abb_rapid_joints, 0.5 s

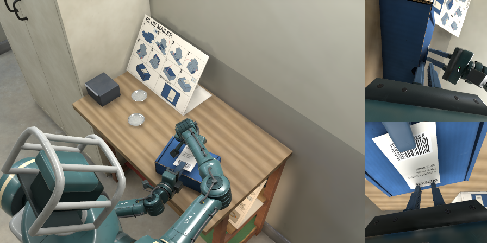R joints 90 6 -102 63 78 -66 55, 612 6 93, 36 5 -93, -12 99 1, 26. L joints 15 -2 -54 98 -60 -69 -23, 508 -10 92, 98 13 -17, 16 3 99, 10. Torso joints 352. Base. Camera -163 -496 1340, 52 38 -76, 58 -81 0
T_ROB_R: MoveAbsJ [89.6,5.6,-102.1,62.8,78.2,-65.9,54.9], vmax, fine, tool0;
T_ROB_R: g_MoveTo 26.1;
T_ROB_L: MoveAbsJ [15.0,-1.8,-53.7,98.0,-60.3,-69.4,-23.1], vmax, fine, tool0;
T_ROB_L: g_MoveTo 9.9;
Set_torso [352.4];
Set_base [0.0,0.0,0.0];

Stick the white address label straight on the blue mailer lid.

T_ROB_R: MoveAbsJ [89.2,5.5,-102.2,62.2,78.3,-65.5,54.5], vmax, fine, tool0;
T_ROB_R: g_MoveTo 26.0;
T_ROB_L: MoveAbsJ [14.4,-0.7,-56.5,100.7,-60.4,-72.6,-23.0], vmax, fine, tool0;
T_ROB_L: g_MoveTo 10.0;
Set_base [0.1,0.0,0.0];
